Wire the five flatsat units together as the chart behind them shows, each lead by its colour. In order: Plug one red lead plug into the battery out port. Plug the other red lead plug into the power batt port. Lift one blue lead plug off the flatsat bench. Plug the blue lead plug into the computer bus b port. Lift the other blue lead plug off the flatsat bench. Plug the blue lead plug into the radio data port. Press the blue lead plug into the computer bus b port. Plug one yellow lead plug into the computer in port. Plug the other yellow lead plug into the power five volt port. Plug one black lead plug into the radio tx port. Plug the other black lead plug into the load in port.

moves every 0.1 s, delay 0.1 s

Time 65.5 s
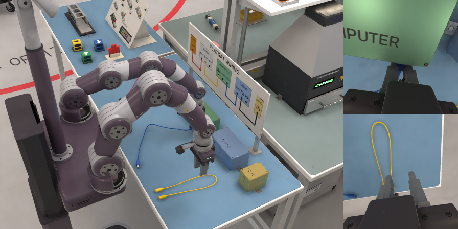C542 R531796497500600500546500411032e489685483 L530829588496600498547500412015e480727575

L503499502
hold
L502499502500500500500
hold
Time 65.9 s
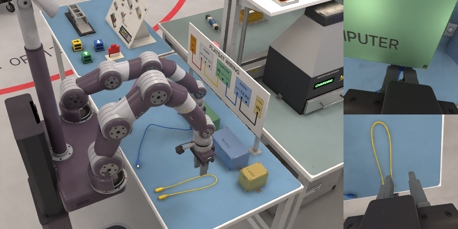C542 R531796497500600500546500411032e489685483 L530829588496600498547500412015e481728576

L503499502
L504499502500500500500
L504499503
L505499503500500499500
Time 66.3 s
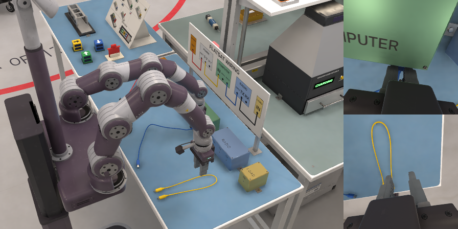C542 R531796497500600500546500411032e489685483 L530829588494600497547500412015e481729576

L505499503500500499500
L506499504500500500500
L506499504499500500500
L507499504
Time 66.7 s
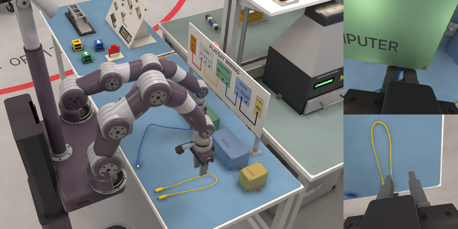C542 R531796497500600500546500411032e489685483 L530829588492600496546500411015e481731576

L507498504500500499500
L500500501500500500500
hold
hold
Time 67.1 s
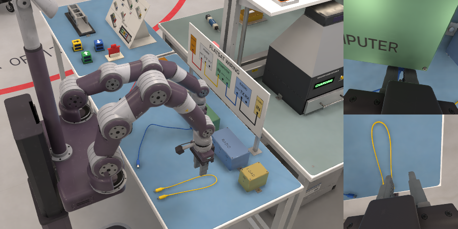C542 R531796497500600500546500411032e489685483 L530829588492600496546500411015e481732576

hold
hold
L501500501
L502501502
L505501503
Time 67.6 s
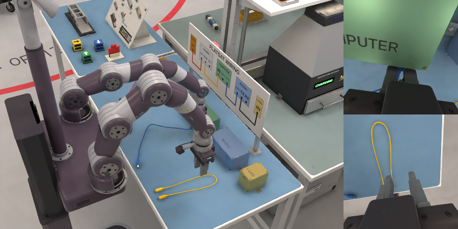C542 R531796497500600500546500411032e489685483 L530829588492600496546500411015e481731576

L506501504
L507501504
L508501505
hold
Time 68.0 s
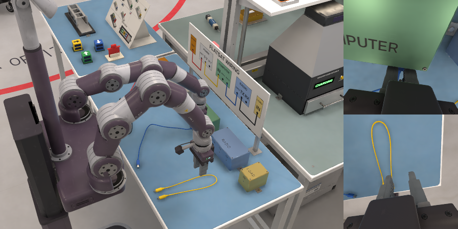C542 R531796497500600500546500411032e489685483 L530829588491599495546500411015e482733577

L508502505
hold
hold
L503501502500500499500
L503502502501500498500
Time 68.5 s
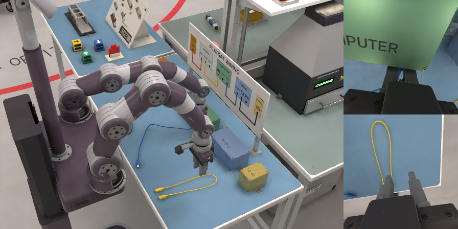C542 R530796497500600500546500411032e489685483 L530829588490599495546500411015e482734577

L500502501
L497502499
L494502497
L492501496
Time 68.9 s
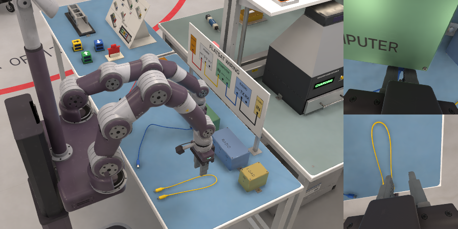C542 R531796497500600500546500411032e490685483 L530829588492600496546500411015e481731576

L491501496
hold
hold
hold
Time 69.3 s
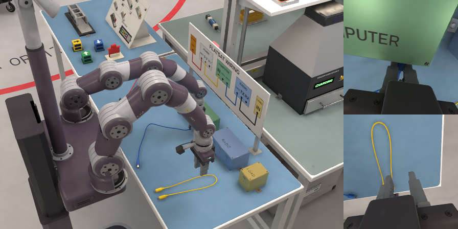C542 R531796497500600500546500411032e489685483 L528830587492600496546500411015e481728576

L500500500500500499500
L501501501502500495500
L503501502504500492500
L505499502503500494500
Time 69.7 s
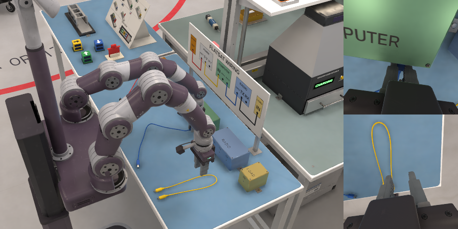C542 R531796498500600500546500411032e489685483 L529830588495600497546500411015e480728576

L507498504
L509498505
L511499506
L513499507
